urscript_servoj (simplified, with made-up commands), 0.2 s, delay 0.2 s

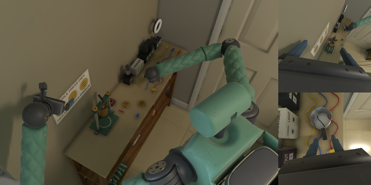R joints 80 52 -102 116 -132 94 125, 722 -308 69, 31 -45 -84, -83 -56 0, 44. L joints 42 62 6 126 -82 90 -5, 602 390 560, 55 -58 -60, -78 -62 -11, 110. Torso joints 684. Camera -99 565 1467, 45 -41 -80, -64 -77 3
right: servoj([1.3954, 0.9012, -1.7724, 2.0233, -2.3078, 1.6369, 2.1903])
right: rq_move(153)
left: servoj([0.7248, 1.0776, 0.0979, 2.1976, -1.4231, 1.5632, -0.0880])
left: rq_move(0)
set_torso([0.684])

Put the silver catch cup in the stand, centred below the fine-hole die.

right: servoj([1.3883, 0.9010, -1.7744, 2.0119, -2.3150, 1.6262, 2.1858])
